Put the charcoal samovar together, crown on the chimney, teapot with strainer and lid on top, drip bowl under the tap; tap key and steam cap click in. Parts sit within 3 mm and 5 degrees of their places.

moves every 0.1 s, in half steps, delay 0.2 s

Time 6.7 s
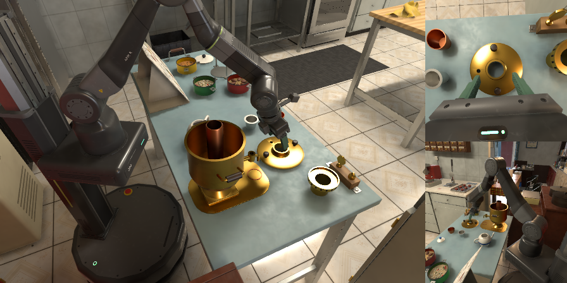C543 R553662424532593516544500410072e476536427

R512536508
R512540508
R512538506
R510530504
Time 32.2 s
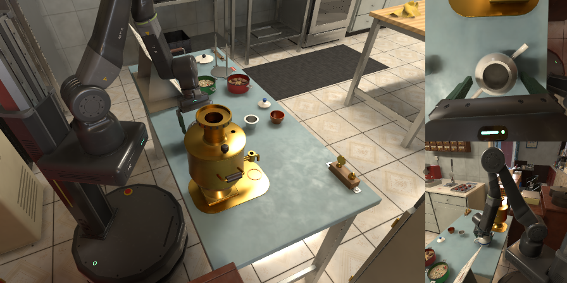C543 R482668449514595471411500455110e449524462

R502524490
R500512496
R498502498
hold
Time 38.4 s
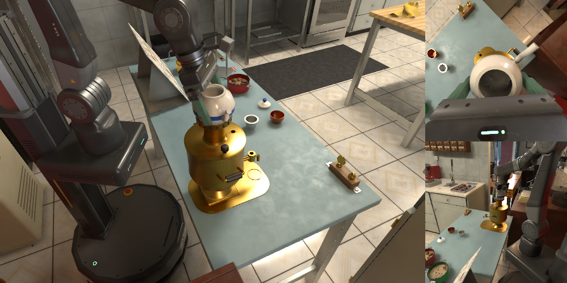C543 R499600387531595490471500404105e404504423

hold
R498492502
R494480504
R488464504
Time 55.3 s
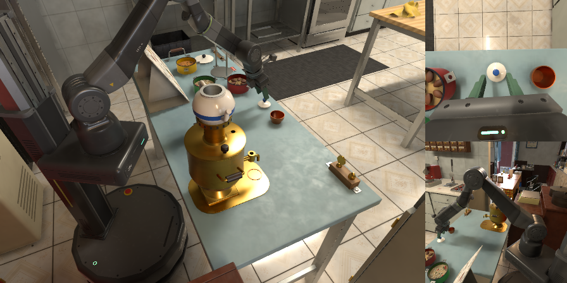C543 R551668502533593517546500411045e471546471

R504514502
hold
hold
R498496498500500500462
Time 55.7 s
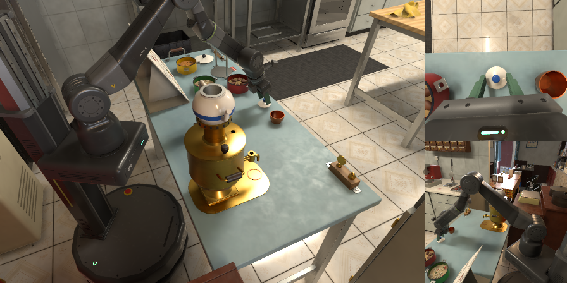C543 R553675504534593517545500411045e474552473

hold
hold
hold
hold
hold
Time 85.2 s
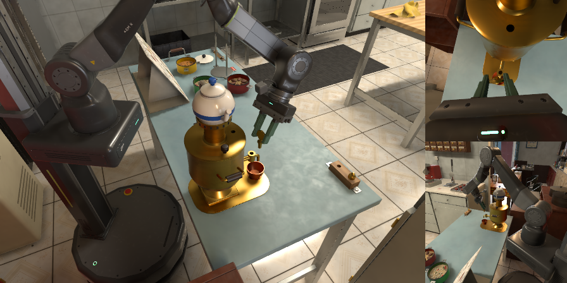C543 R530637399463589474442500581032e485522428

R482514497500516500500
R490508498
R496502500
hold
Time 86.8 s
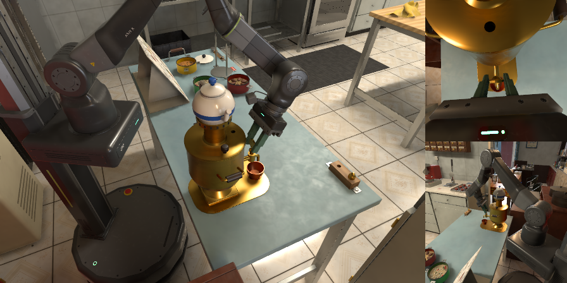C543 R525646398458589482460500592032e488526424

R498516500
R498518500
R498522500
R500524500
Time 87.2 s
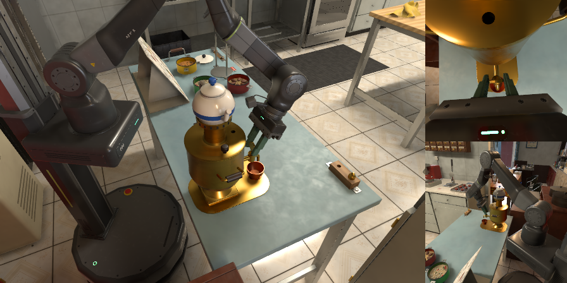C543 R525648398458589482460500592032e489528424

R500526500
R500522500
R498512500
R498502500
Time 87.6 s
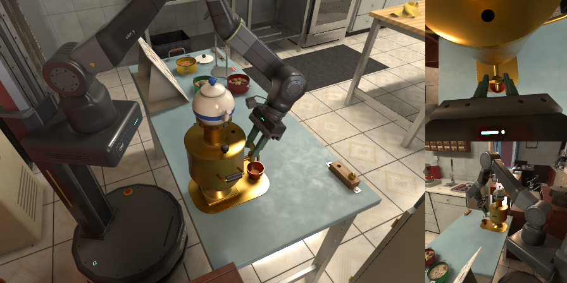C543 R525649398458589481460500592032e490529424

R498500500
hold
hold
R500498500
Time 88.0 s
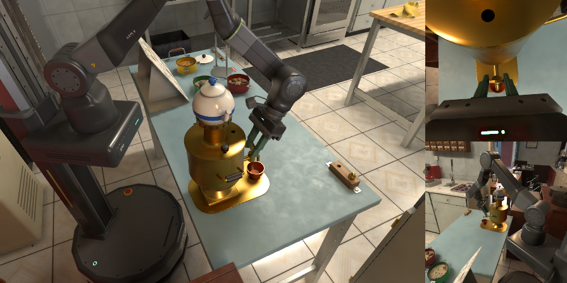C543 R525649398458589481460500592032e489528424

R500496500
R500494500
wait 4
R500494500502500498520
hold
hold
R498494500500500500500
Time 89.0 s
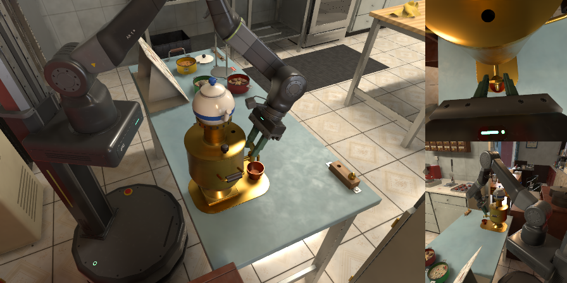C543 R525649398459589482460500592032e489528424

hold
R498500500
R502496502
R506484504
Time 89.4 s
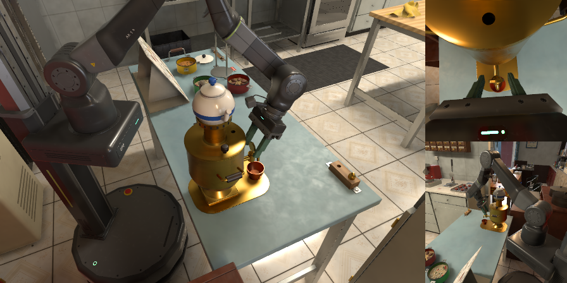C543 R525648398459589482460500592052e489527424

R512466506
R520450509
R526448509500492500500
R528460505500474502500
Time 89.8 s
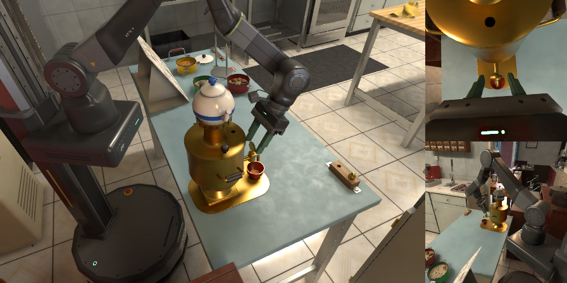C543 R527643399459589482460500592052e488526425

R534478499498458504500
R546498492496446504500
R558514488496440504500
R568522488496438504500
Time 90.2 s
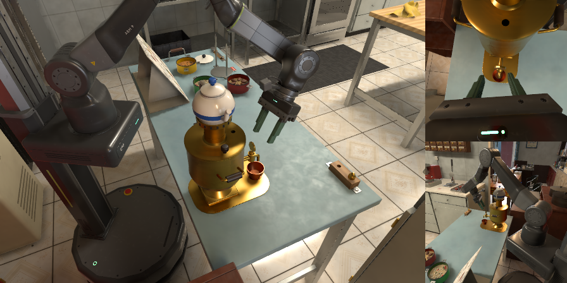C543 R535636400463588472440500580052e487524428

R574526490496438502490
R580528493496438500500
R584526493494438500500
R588526493494438500500
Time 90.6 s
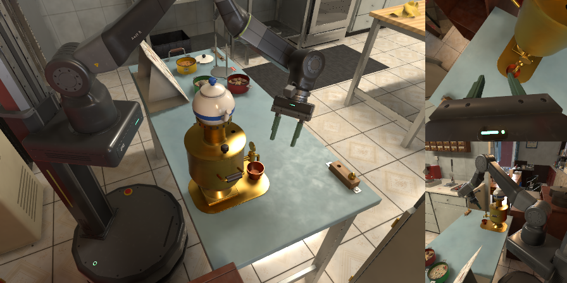C543 R550641398477586455410500545052e492532432

R590526495494438500500
R590526497494436500500
R592526499496436498500
R590528497496438496500
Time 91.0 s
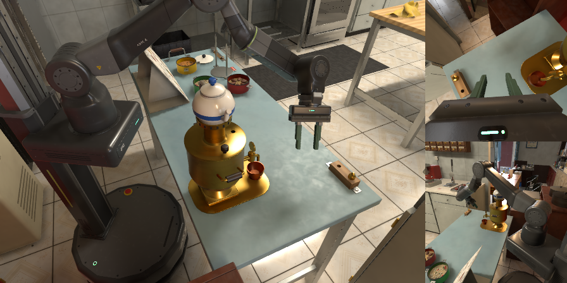C543 R570647397500584446400499499042e497542434

R586530497496438496500
R582530497496436496500
R574530494496440496500
R558532490496444494500
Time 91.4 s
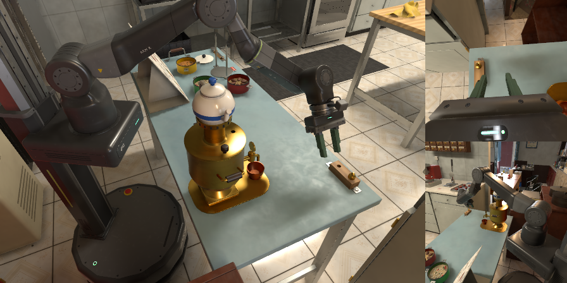C543 R590654396526582449411499454042e500551432

R540528489498456494500
R520522489500472496500
R508512492500486498500
R502506496
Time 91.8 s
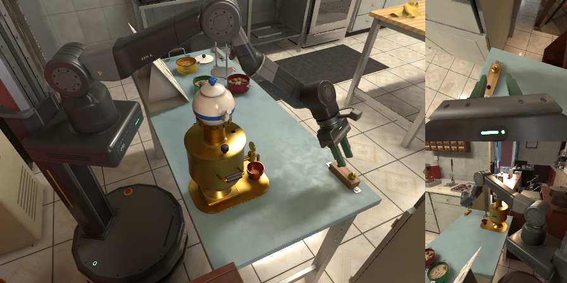C543 R602661394545580461435500424042e503558426

hold
hold
hold
hold
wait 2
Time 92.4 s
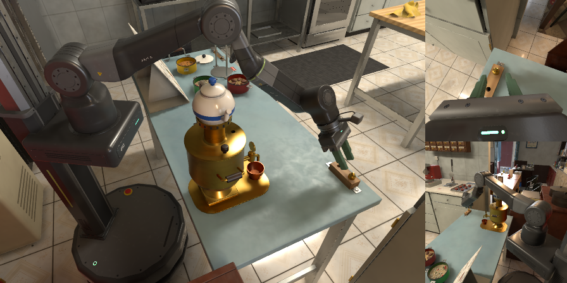C543 R602662394546580462437500423042e503559426

R504508494
R510520488502500500500
R517532483
R521534483
R519530485
R512522488
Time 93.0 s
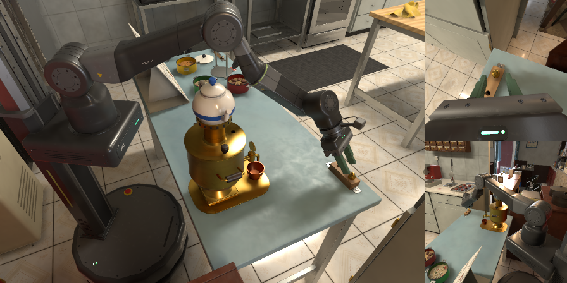C543 R605667391546580462436500423042e506567424

R506512494
hold
hold
R498496500500500500468
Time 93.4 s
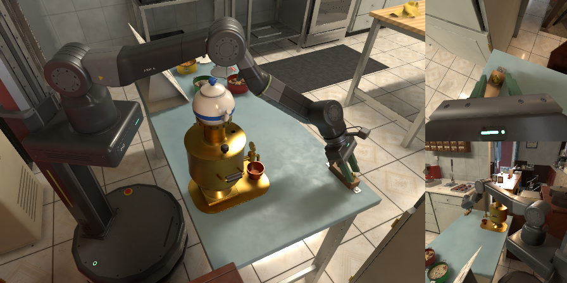C543 R608672389546580462437500423042e506572423

hold
hold
hold
hold
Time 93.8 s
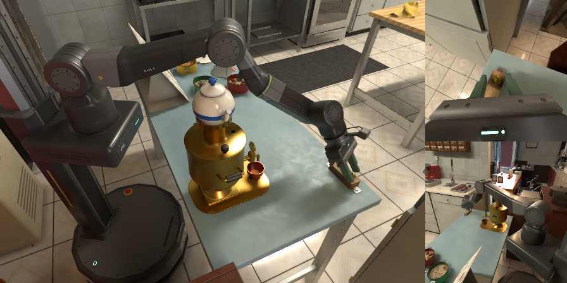C543 R608672389546580462436500423042e506573423

hold
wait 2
R498488500
R496476500
R484470501500506498500
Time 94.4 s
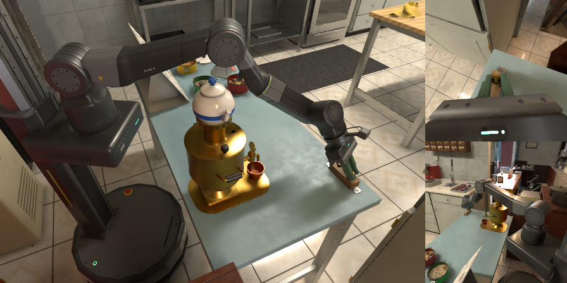C543 R608672389546580462437500423020e506573423

R470470503500514500500
R452462504500526500500
R432452504500538500500
R414440503500548500500
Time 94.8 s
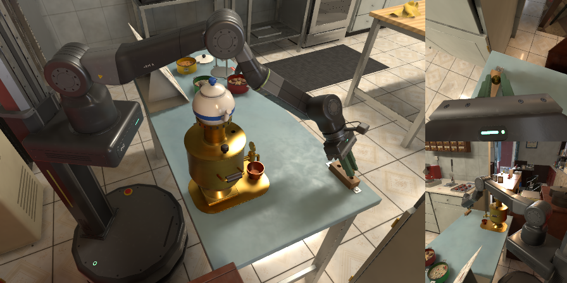C543 R605666389545580460433500426020e505566424

R404436501500556502500
R400434499500562502500
R400436499500562502500
R402436497500562502500
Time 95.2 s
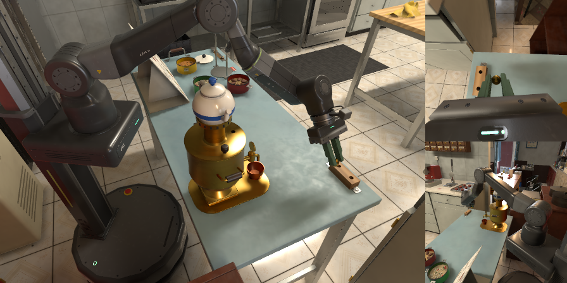C543 R588654390529580448412501453020e500550428

R402438499500562502500
R402438501500564502500
R402438501500564502500
R402440501500562502500
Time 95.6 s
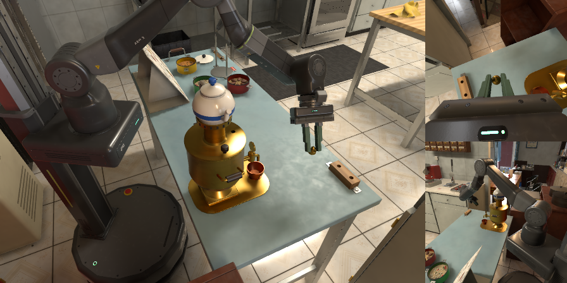C543 R567641390503580440400501497020e494537431

R398440503500562502500
R396438507500562502500
R394440509500562502500
R394446513502554502500
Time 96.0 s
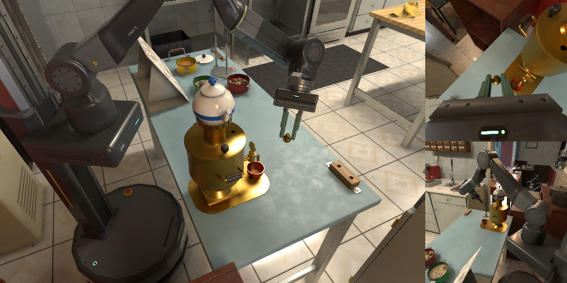C543 R543626390472580447412501547020e485522430

R395456515502546500500
R404476509500538500500
R418496501500530502500
R442506494502520502500
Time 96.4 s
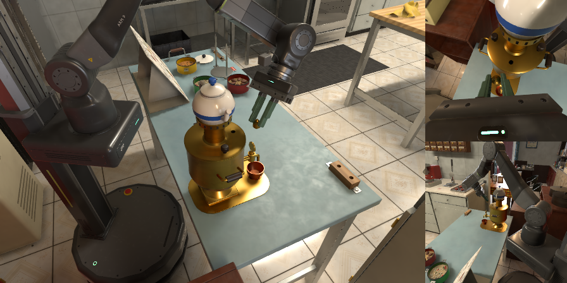C543 R523616393456580459433501574020e477513428

R464508491
R482506493
R494502498500502500500
hold
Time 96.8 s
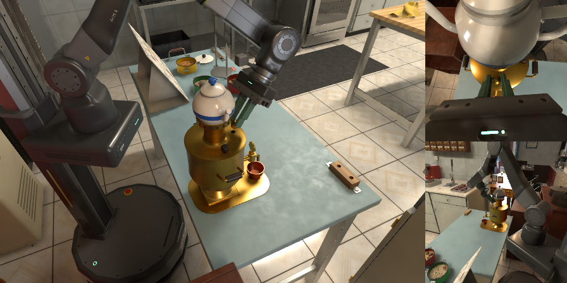C543 R510617392450580467445500583020e472508425

R498498500500500500500
hold
hold
hold
hold
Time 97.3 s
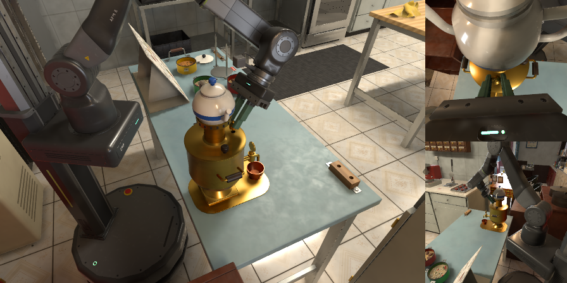C543 R510617392450580467445500584020e472508425

R498504500
R498508500
R498512500
R498514500
R498514500
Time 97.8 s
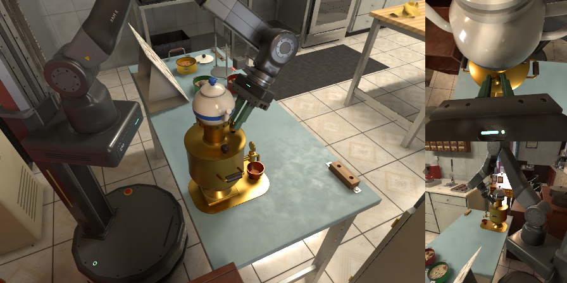C543 R510618392450580467445500584020e473509425

R498514500
R498514500
R498518500
R496520500
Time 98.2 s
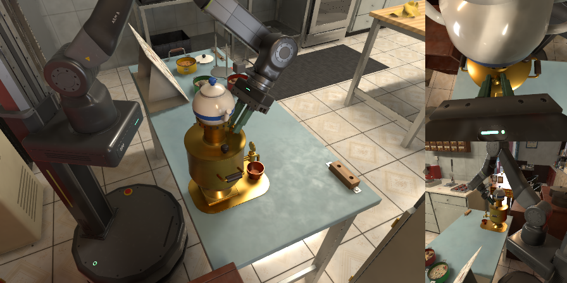C543 R510621392450580467445500584020e474510425

R496522500
R496520500
hold
R496508500
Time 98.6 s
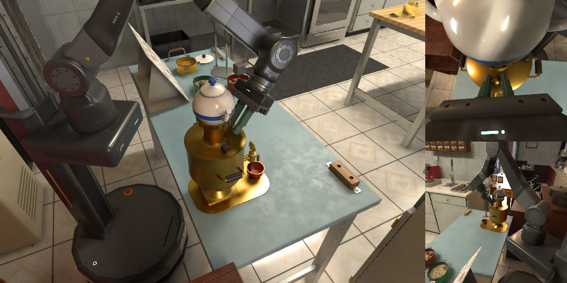C543 R510622392449579466445501584020e475511425

R496500500
R496498500
hold
hold
hold
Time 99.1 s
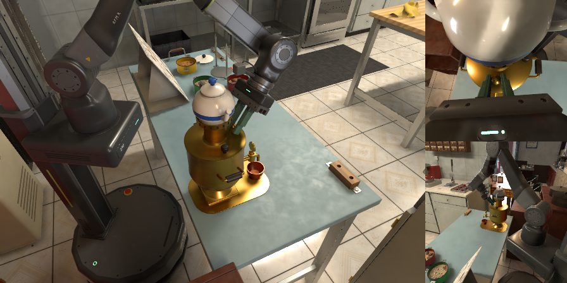C543 R510622392450580467445500584020e475511425

hold
R498498500500500500522
hold
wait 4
R500494500
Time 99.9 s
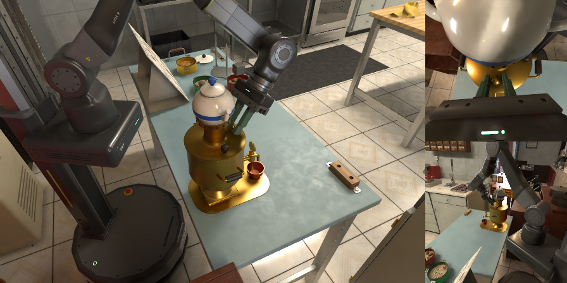C543 R510622392450580467445500584037e475511425

R506486504
R516470513
R527452519
R535438525
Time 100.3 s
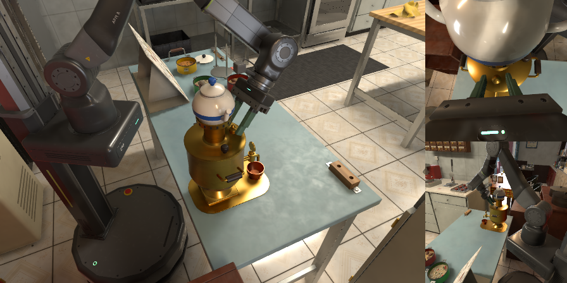C543 R510620392450580467445500584042e474510425

R541432529
R541432529500500500540
R539434525500500500540
R531446521500500500540
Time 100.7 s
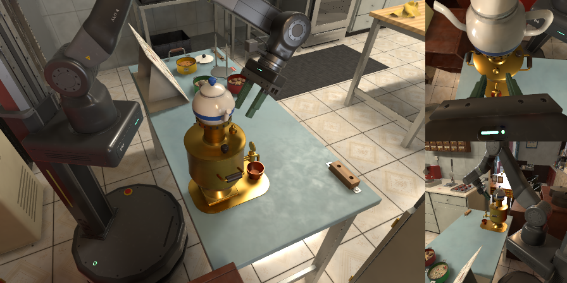C543 R518608397450580467445500584042e473509428

R520464515500500500540
R508480506500500500540
R502492502500500500534
hold
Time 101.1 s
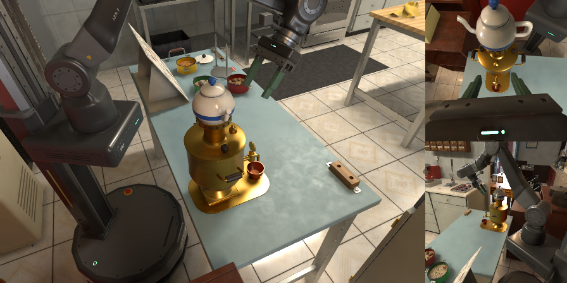C543 R525597402450580467445500584076e472509430

hold
hold
hold
hold
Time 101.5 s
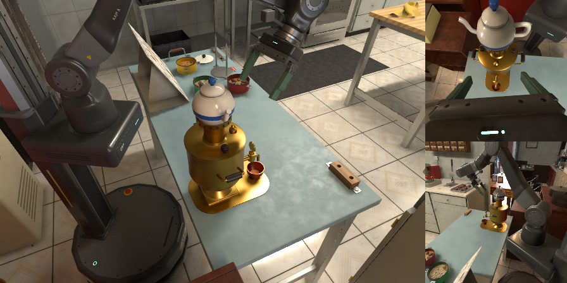C543 R526596403450580467445500584110e472509430

hold
hold
hold
hold
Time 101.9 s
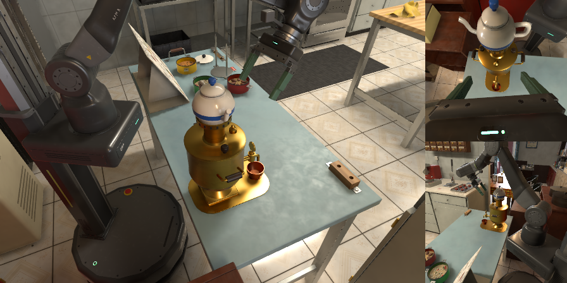C543 R526596403450580467445500584110e472509430

hold
hold
hold
hold
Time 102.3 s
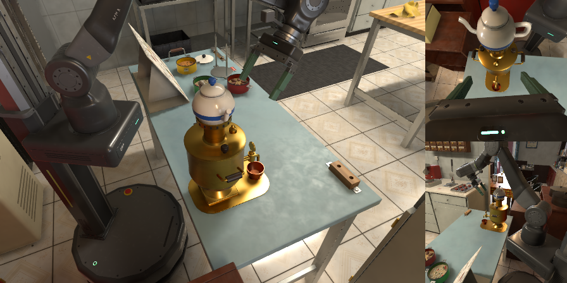C543 R526596403450580467445500584110e472509430

done
